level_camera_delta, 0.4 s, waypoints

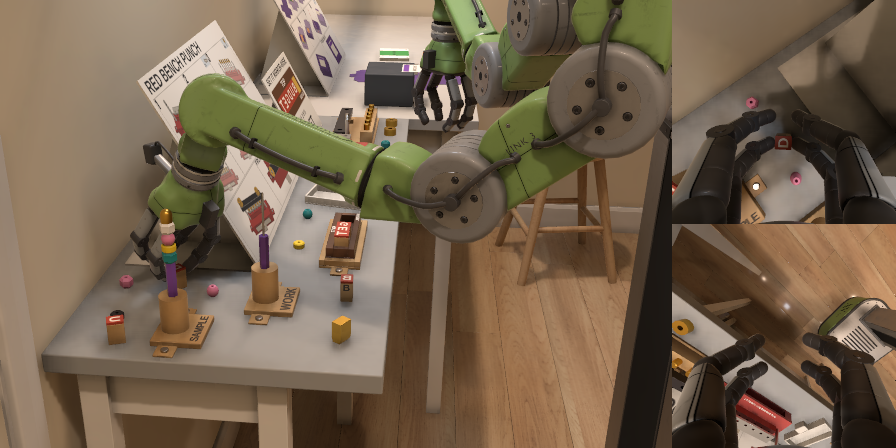R 201 466 1535, 0 100 0, 62 0 -79, 41, tips 18 -28 147, 18 29 147, -18 28 147, -18 -28 146. L -218 503 1021, -32 90 30, 69 1 73, 16, tips 18 15 147, 18 -17 147, -18 -18 147, -18 17 147. Base. Camera 542, 0 40 91, 100 0 0

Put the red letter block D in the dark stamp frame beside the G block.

R500500500500500500499t500500500i500500500m500500500r500499500 L500500500500500500484t500483492i500523489m500525487r500475488 B500500500
